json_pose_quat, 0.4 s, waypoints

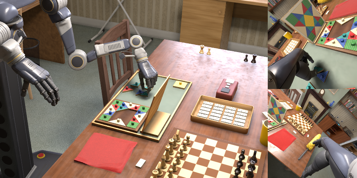R 324 -449 362, 0 0 -100, 100 0 0, 96, tips 15 -12 123, 21 106 124, 4 106 125, -13 107 122, -28 104 102. L 540 208 52, 0 0 -100, -75 66 0, 14, tips 15 -27 124, 15 -68 125, 6 -43 74, -10 -40 66, -21 -39 59. Base. Camera 873 -1413 1024, -20 84 -51, 97 25 2
{"right": {"position": [0.324, -0.449, 0.362], "rotation": [0.001, -0.707, -0.707, 0.000], "gripper": 0.096, "thumb": [0.015, -0.012, 0.123], "index": [0.021, 0.106, 0.124], "middle": [0.004, 0.106, 0.125], "ring": [-0.013, 0.107, 0.122], "little": [-0.028, 0.104, 0.102]}, "left": {"position": [0.540, 0.208, 0.052], "rotation": [0.000, 0.411, -0.911, 0.000], "gripper": 0.014, "thumb": [0.015, -0.027, 0.124], "index": [0.015, -0.068, 0.125], "middle": [0.006, -0.043, 0.074], "ring": [-0.010, -0.040, 0.066], "little": [-0.021, -0.039, 0.059]}, "base": [0.000, 0.000, 0.000]}

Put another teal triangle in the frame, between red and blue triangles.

{"left": {"position": [0.539, 0.206, 0.052], "rotation": [0.000, 0.360, -0.933, -0.001], "index": [0.016, -0.068, 0.125]}}
